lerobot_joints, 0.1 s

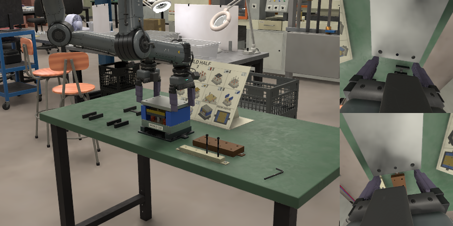R joints -14 9 -7 98 -33 -82 -47, 318 -218 138, 0 -5 -100, 100 0 0, 94. L joints 2 0 -46 82 -3 -86 -41, 318 -21 141, -1 5 -100, -100 0 1, 93. Torso joints 766. Base. Camera -977 -1343 622, 70 65 -29, 67 -74 -2
{"right_j1.pos": -14.3, "right_j2.pos": 9.3, "right_j3.pos": -7.2, "right_j4.pos": 98.1, "right_j5.pos": -33.4, "right_j6.pos": -81.9, "right_j7.pos": -47.4, "right_grip.pos": 100, "left_j1.pos": 2.2, "left_j2.pos": 0.3, "left_j3.pos": -45.9, "left_j4.pos": 82.3, "left_j5.pos": -3.3, "left_j6.pos": -86.0, "left_j7.pos": -40.9, "left_grip.pos": 99, "t1.pos": 766.1, "forward.pos": 0.0, "left.pos": 0.0, "turn_left.pos": 0.0}

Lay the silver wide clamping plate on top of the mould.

{"right_j1.pos": -14.3, "right_j2.pos": 7.8, "right_j3.pos": -7.4, "right_j4.pos": 97.5, "right_j5.pos": -33.9, "right_j6.pos": -80.4, "right_j7.pos": -47.6, "right_grip.pos": 100, "left_j1.pos": 1.9, "left_j2.pos": -1.1, "left_j3.pos": -45.4, "left_j4.pos": 81.8, "left_j5.pos": -3.5, "left_j6.pos": -83.6, "left_j7.pos": -40.8, "left_grip.pos": 100, "t1.pos": 766.3, "forward.pos": 0.0, "left.pos": 0.0, "turn_left.pos": 0.0}
